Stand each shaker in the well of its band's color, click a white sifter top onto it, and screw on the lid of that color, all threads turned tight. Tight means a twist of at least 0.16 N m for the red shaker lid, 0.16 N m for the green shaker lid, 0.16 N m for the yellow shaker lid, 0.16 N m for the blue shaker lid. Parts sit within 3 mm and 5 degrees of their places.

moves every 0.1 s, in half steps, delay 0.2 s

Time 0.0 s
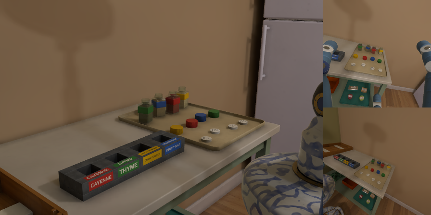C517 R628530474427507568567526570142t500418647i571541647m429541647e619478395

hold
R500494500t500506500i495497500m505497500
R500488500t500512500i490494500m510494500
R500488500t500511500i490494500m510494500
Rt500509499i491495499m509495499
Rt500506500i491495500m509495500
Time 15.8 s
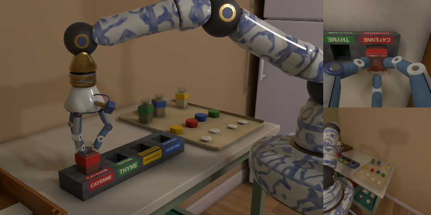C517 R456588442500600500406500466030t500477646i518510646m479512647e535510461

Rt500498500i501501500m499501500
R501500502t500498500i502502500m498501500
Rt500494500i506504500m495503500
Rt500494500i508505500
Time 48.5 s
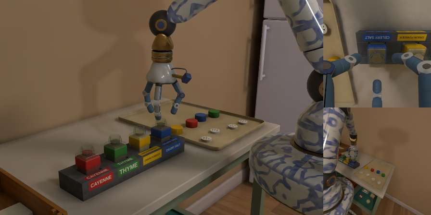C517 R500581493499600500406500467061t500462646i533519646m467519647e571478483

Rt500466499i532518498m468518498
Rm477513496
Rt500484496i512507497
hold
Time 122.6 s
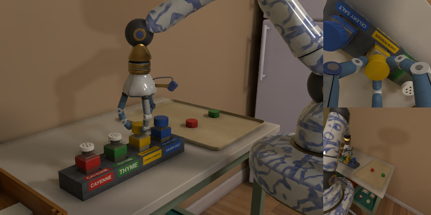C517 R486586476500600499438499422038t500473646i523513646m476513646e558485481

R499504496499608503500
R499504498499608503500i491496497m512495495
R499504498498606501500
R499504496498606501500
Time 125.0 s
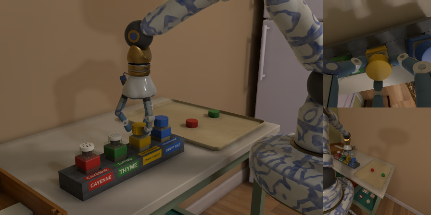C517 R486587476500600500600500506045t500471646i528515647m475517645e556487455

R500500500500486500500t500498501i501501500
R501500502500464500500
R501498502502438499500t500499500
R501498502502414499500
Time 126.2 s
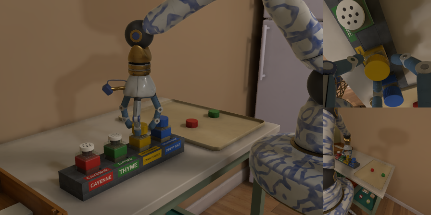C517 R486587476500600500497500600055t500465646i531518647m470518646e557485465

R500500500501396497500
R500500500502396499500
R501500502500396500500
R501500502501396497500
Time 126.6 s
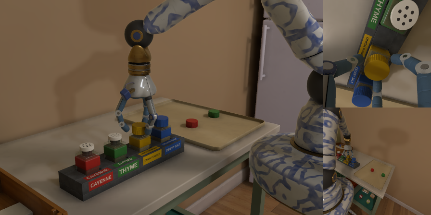C517 R486587476500600500426500567055t500465646i531518647m470518646e558485470

R499500503501396497500
R500500500502396499500
R500500500502394499500
R500500500501396497500
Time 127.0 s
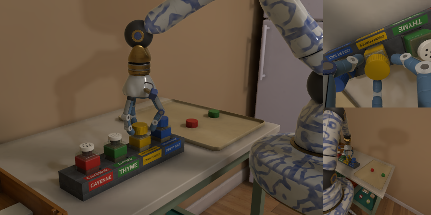C517 R486587476500600500400500495055t500465646i531518647m470518646e558485475

R501500502501396497500
R501500502499396498500i499499500
R500500500500410500500t500505500i495497500m504497500
R500500500500432500500
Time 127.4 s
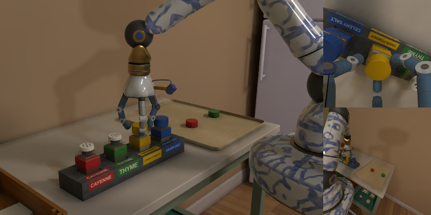C517 R486587476500600500427500432055t500465646i531518647m470518646e558485480

R500500500502458499500t500505500i495497500
R500500500500482500500t500505500i495497500m504498500
R500500500500510500500t500505500i498499500m504498500
R501500502500538500500t500505500i500500499m504498500
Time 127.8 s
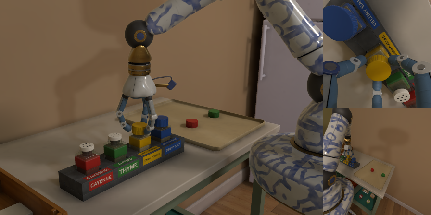C517 R486587476500600500473500404044t500470646i526515647m474515646e558486484

R500500500500566500500t500501500i498499499m501499500
R500500500498592501500t500503498i492496497m504496498
R500500500499606503500t500506497i488494496m508494496
R500500500499610503500t500509497i486493495m511493495
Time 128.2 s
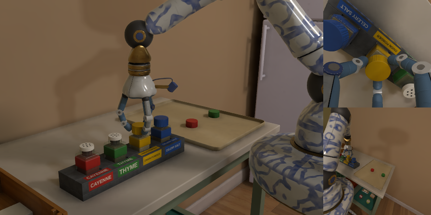C517 R486587476500600500441500420040t500473647i526514647m476515647e558486482

R500498500498610501500
R500498500498610501500i488494496m510494496
R500498500499610503500t500508497
R502498499499610503500
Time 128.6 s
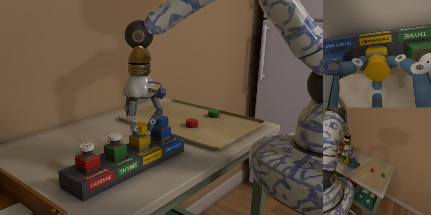C517 R486587476500600500401500490038t500474646i524513646m476513646e558485477

R500500500498610501500
R500500500498610501500e496500468
R499498498500610500500
R499498498501608502500
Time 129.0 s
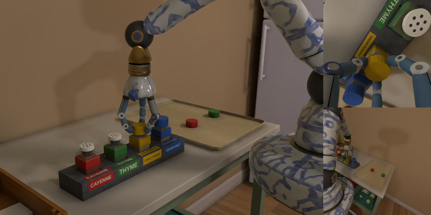C517 R486587476500600499419500558038t500474646i524513647m476513646e558485472

R500500500499608503500
R502498499498610501500
R500498500500610500500
R500500500500610500500
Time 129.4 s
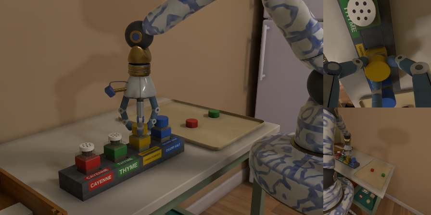C517 R486588476500600499499501600038t500474646i524513647m476513646e557485466

R502500499499608503500
R502498499499608503500i487496495
R500498500500596500500
R500500500500574500500i484499495m507491497
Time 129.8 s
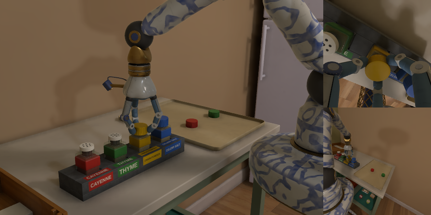C517 R486588476500600500573501569038t500474646i526511647m478515646e556486461

R502500499500546500500i483501495m504487497
R502498499500520500500i483504495m503483496
hold
Ri483506496m502482496
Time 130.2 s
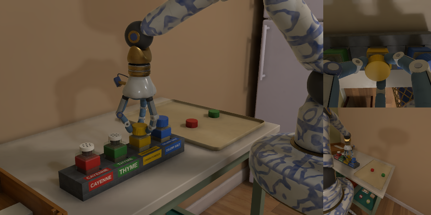C517 R486588477500600500595500530038t500474646i526507646m482520646e556487457

Ri484504496m503484496
R501498497500500500500t500504499i494500499m502495499
R501498497500494500500t500499500i501500500m500501500
R502498499500492500500i500501500m499500500
Rt500498500i500502500m498500500
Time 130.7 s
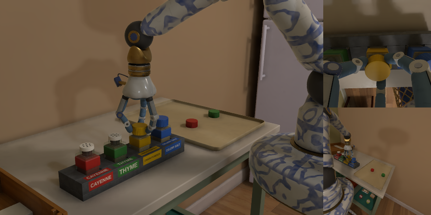C517 R486588476500600500595500530038t500474646i527507646m482520645e556487457

R500500500t500498500i500502500m497500500
R500500500t500497500i502502500m496501500
Rt500494500i505507500m492501501
Rt500494500i504509500m491499501
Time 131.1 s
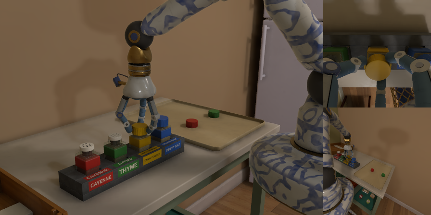C517 R486588476500600500594500533043t500471646i529508647m480521646e556486457

Rt500499500i498505500m496496501
R501486502500498500500t500499500i498503500m496497500
R503466501500494500500
R518458511501486502500i500501500
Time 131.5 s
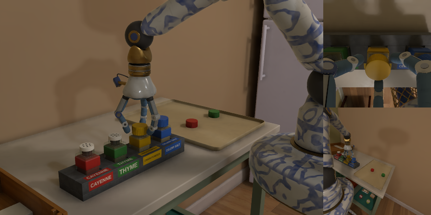C517 R486588476500600500594500533054t500466646i532516647m472520647e556486457

R542464524502478508500i500501500
R563476545505468515500
R576486564508456525500
R579494573516450529500
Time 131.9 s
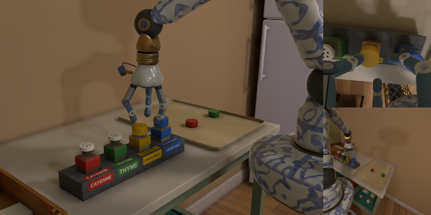C517 R492580480495600501589504545054t500465646i530517647m470518646e563481459

R576500578524448528500
R569506583530446522500
R564508586534444514500
R558510588534442501500
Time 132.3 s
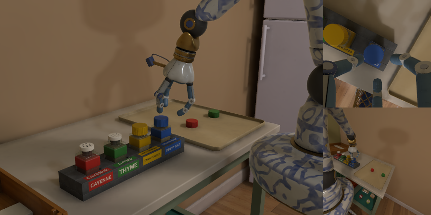C517 R506578494475597507568512573054t500465646i530517647m470518646e585471467

R555510591535442491500
R552514595534442482500
R550514595534442481500
R548514596531442479500
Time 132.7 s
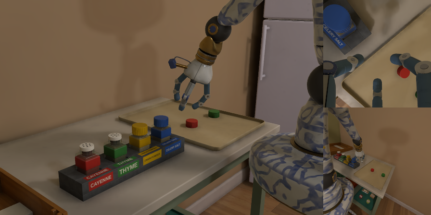C517 R521581516467593518525490596054t500465646i530517647m470518646e594469471

R548516596530442477500
R546518596527442474500
R544518597522442470500
R545520599510444467500
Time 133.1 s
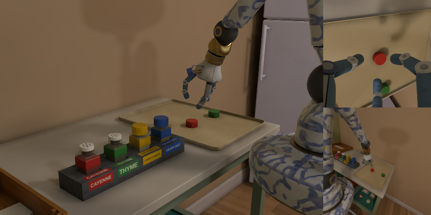C517 R530583534471593524485471594054t500465646i530517647m470518646e591470476

R545520599498444463500
R542522598488446464500
R542526598482448466500
R543532593481452473500
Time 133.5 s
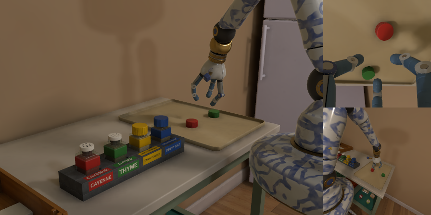C517 R542589558486597518435477573054t500465646i530517647m470518646e583474489

R540538584483458480500
R530540560488470489500
R514540531496484495500
R506530511502492499500
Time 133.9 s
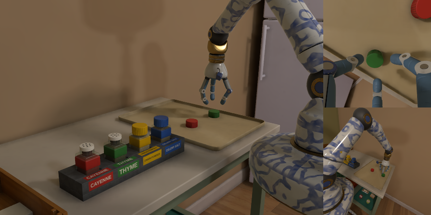C517 R551596576500600501412499548054t500465646i530517647m470518646e576487510

hold
hold
hold
hold
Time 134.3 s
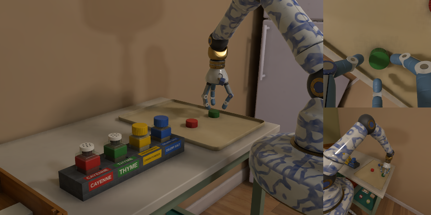C517 R552601578500600500410500543054t500465646i530517647m470518646e575491515

R495512497
R492524496
R495528497498500501500
R498526501t500502500i497498500m502498500
R500520500t500505500i495497500m504497500
